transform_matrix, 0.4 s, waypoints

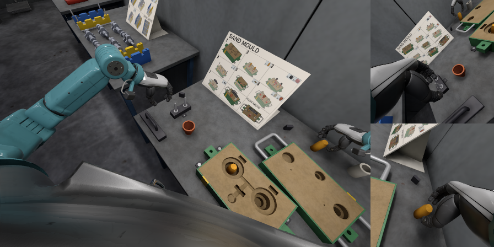R 535 -457 75, 0 0 -100, 97 26 0, 45, tips 15 17 124, 24 77 126, 6 77 125. L 441 229 201, 0 0 -100, -76 65 0, 36, tips 15 -21 124, 24 -72 125, 6 -72 125. Base. Camera 99 21 628, 52 17 -84, 30 -95 0
right matrix: -0.256 0.967 0.004 0.535 0.967 0.256 0.002 -0.457 0.001 0.005 -1.000 0.075; gripper: 0.045; thumb: 0.015 0.017 0.124; index: 0.024 0.077 0.126; middle: 0.006 0.077 0.125
left matrix: -0.649 -0.761 0.003 0.441 -0.761 0.649 -0.001 0.229 -0.001 -0.003 -1.000 0.201; gripper: 0.036; thumb: 0.015 -0.021 0.124; index: 0.024 -0.072 0.125; middle: 0.006 -0.072 0.125
base: 0.000 0.000 0.000

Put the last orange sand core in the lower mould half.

right matrix: -0.256 0.967 0.005 0.535 0.967 0.256 0.001 -0.457 0.000 0.006 -1.000 0.059; index: 0.024 0.076 0.126
left matrix: -0.649 -0.761 0.003 0.440 -0.761 0.649 -0.001 0.230 -0.001 -0.003 -1.000 0.201; thumb: 0.015 -0.020 0.124; index: 0.024 -0.073 0.126
base: 0.000 0.000 0.001
